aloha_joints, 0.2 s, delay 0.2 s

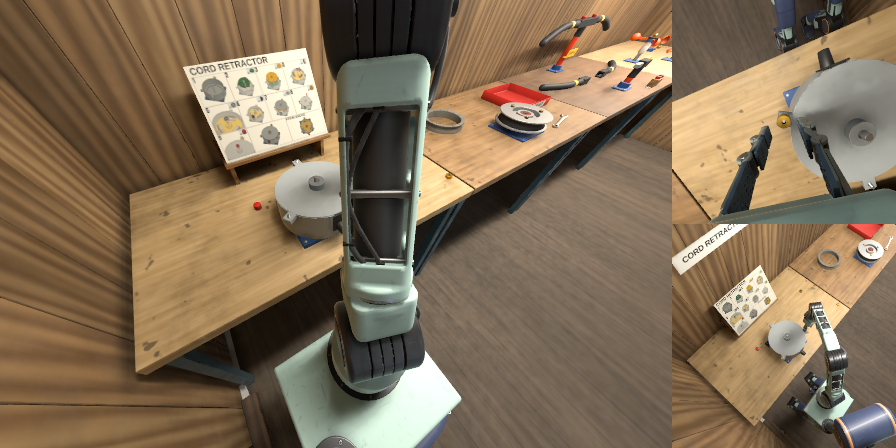R joints 20 20 -20 95 7 66 145, 423 -282 1042, 0 0 -100, 12 99 0, 46. Torso joints 330. Base. Camera -15 95 1461, 54 -34 -77, -52 -85 0
[0.343, 0.351, -0.352, 1.658, 0.130, 1.157, 2.530, 0.34, 0.330, 0.000, 0.000, 0.000]

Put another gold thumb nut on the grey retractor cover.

[0.345, 0.353, -0.353, 1.656, 0.131, 1.158, 2.527, 0.34, 0.330, 0.003, -0.016, 0.000]
